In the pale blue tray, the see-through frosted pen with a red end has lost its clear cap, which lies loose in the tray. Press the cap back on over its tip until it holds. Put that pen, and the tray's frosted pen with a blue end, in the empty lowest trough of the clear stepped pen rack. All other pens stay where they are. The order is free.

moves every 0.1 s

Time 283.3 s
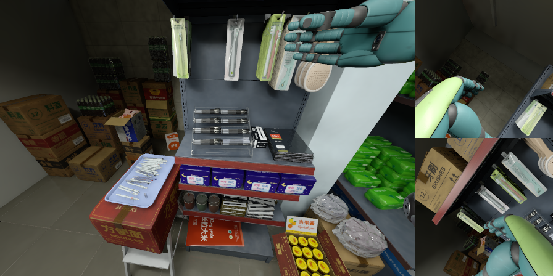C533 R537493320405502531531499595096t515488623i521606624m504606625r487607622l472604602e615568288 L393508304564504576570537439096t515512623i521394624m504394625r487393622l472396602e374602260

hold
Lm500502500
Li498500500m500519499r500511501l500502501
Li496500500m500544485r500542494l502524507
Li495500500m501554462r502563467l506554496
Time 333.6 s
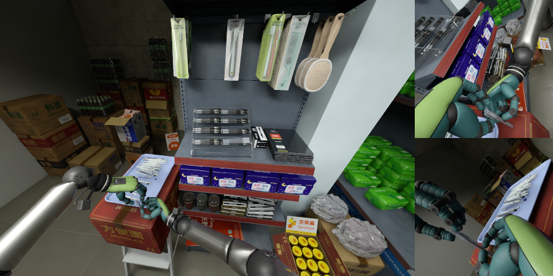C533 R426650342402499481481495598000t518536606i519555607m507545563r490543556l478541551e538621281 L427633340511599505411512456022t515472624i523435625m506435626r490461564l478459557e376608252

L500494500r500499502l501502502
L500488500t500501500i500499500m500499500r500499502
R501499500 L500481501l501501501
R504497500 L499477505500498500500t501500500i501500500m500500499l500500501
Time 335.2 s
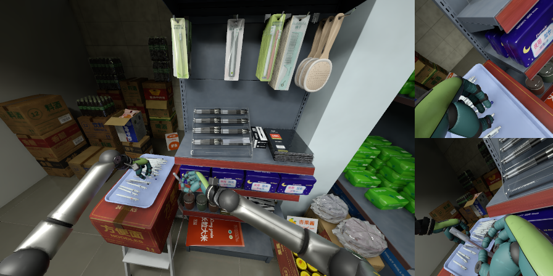C533 R473620352405532502499491600000t518536606i519555607m507545563r490543556l478541551e589616280 L420639380502600501462502407010t515465624i523439624m506440625r490460565l478461559e391610277

R543471515503508486500e533470508 L495517534499483502500t501498499m500501499r500500499
R542472515503508487500e530468507 L496518531499485502500t500501501i500499501m500500501r500500501l500500501
R543473514503508487500e528469505 L498519525500490501500i500502501m500501501
R543472515503508486500e526468504 L500521519500495501500t500498500i500502500m500501500r500499500
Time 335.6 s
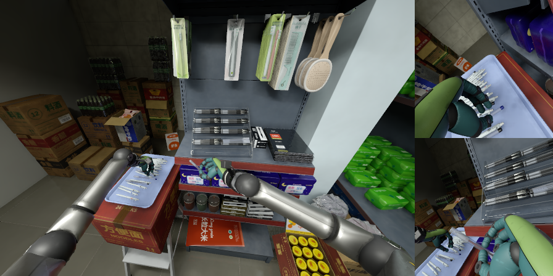C533 R495607360417553517511484598000t518536606i519555607m507545563r490543556l478541551e602603283 L418648394501600500484500401008t515464624i524441626m506441625r490460566l478461559e401609287

R543473517503509485500e523467504 L500522516t500499500i500503499m500502500r500500501
R542477520503509486500e519469504 L500521514t500496500i500507499m500505500r500500501
R540484526504508485500 L500517510i500505500r500501500
R537493533504508485500 L501510506t500496500i500504500m500505500
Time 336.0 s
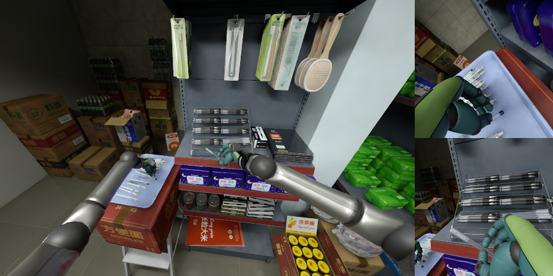C533 R514599370433568530519476595000t518536606i519555608m507545563r490543556l478541551e610590285 L418656399500600500484500401000t515460624i524447625m506446625r490460566l478461560e407609292

R536497537504509485500 L500505503t500496500i500503500m500504500
R536498538503510485500 Lt500497499i500502499m500502499r500499499
R534499537503509485500e496485510 L500500500t501492497i499505498m500504498r500500498l501500497
R532499535504509486500e495486510 Lt501490496i499506498m500505497r500500497
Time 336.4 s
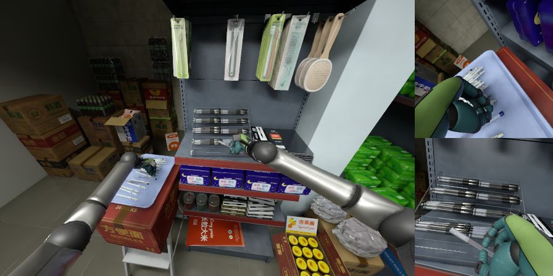C533 R530599387455579542525466591000t518536606i519555608m507545563r490543556l478541551e610583288 L418657400500600500484500401000t515457624i524449625m506449625r490460565l479461558e408609292

R524499526503507490500 Lt500497499i499502500m500502499r500500497
R515500516502504493500 Lr500500497l500500498
R507500508 Lr500499498l500499498
hold
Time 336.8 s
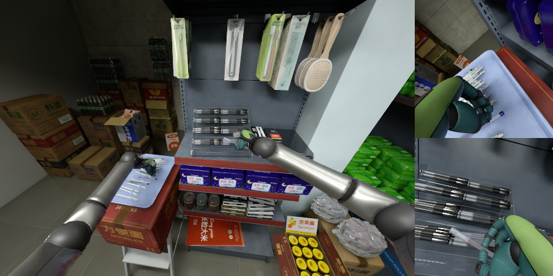C533 R536599394464581546527462589000t518536606i519555608m507545563r490543556l478541551e608580290 L418657400500600500485500401000t515458624i523449626m506449625r490460561l479460555e408609292

Lr499499499
hold
L500501500
R499503499 L498507500500499500500
R498507499 L497514499
R496513498 L498515499
